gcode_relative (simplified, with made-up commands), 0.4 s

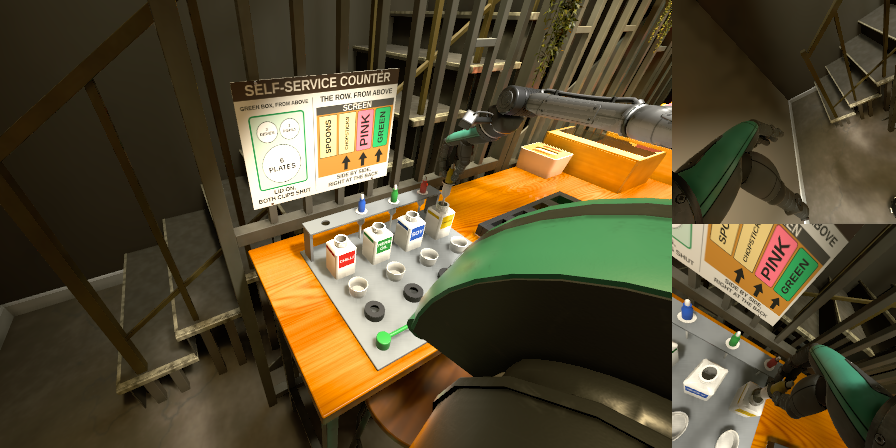R 328 -735 197, 0 -1 -100, 93 -37 1, 10, tips 16 34 125, 24 59 125, 6 59 126, -10 43 56, -22 42 51. L 326 375 537, 0 0 -100, -100 0 0, 96, tips 15 12 123, 21 -106 124, 4 -106 125, -13 -107 122, -28 -104 102. Base. Head -45 36. Camera 67 -62 525, 57 -57 -59, -71 -71 1

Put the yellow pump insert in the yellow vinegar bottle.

T1 G91 G1 X-0.7 Y0.5 Z-51.0 A0.0 B0.0 C0.0 S0.0
T1 M100 (thumb) 0.8 -1.8 0.2
